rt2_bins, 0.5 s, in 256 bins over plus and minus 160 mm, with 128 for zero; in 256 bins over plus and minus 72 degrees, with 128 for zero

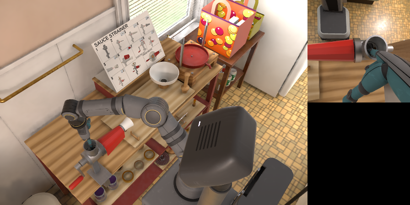R 526 136 236, 41 -53 -74, -51 54 -67, 70, tips 8 -5 104, 23 121 81, 4 34 54. Base. Camera -102 424 1220, 42 -47 -78, -74 -67 1

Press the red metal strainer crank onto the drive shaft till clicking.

0 128 135 128 128 128 128 29 128 128 128 127 131 123 128 128 128 128 128 128
